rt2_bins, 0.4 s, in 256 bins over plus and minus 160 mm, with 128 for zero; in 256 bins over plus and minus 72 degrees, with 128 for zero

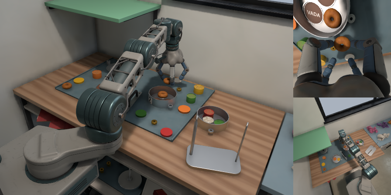R 758 -33 78, 12 -3 -99, 88 47 10, 66, tips 0 -44 157, 44 0 157, 0 41 156, -41 0 157. Base. Camera -223 -524 667, 70 46 -55, 56 -83 2

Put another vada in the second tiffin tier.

0 98 109 137 127 129 84 154 128 128 128 128 128 128 128 128 128 128 128 128 128 128 128
